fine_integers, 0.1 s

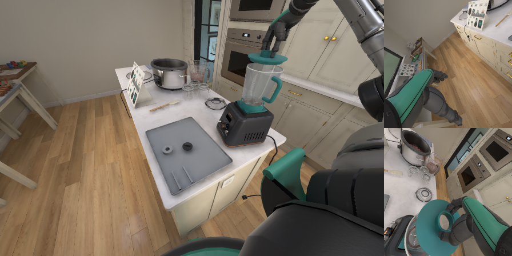R 432 -600 431, 0 0 -100, 85 -53 0, 47, tips 15 16 124, 24 78 125, 6 77 125, -10 42 56, -22 42 51. L 410 406 375, 0 0 -100, -100 0 0, 96, tips 15 12 123, 21 -106 124, 4 -106 125, -13 -107 122, -28 -104 102. Base. Head -30 40. Camera 82 -43 534, 65 -38 -65, -50 -87 1
43165,-59964,43123,27431,15281,-54,4658,1499,1551,12449,2384,7762,12547,582,7657,12487,-987,4216,5612,-2205,4210,5091,41046,40553,37502,22215,-22208,-5,9600,1502,1198,12309,2111,-10565,12424,399,-10619,12530,-1256,-10690,12154,-2814,-10437,10222,0,0,0,-5238,6979

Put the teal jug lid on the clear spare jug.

42552,-59260,42890,27431,15277,-52,3194,1884,5222,11348,2165,5715,12139,619,5944,11974,-996,4233,5601,-2142,4127,5159,41038,40580,37498,22218,-22210,-10,9600,1503,1195,12310,2111,-10563,12425,399,-10617,12530,-1256,-10692,12153,-2814,-10436,10223,-4,4,-5,-5230,6980
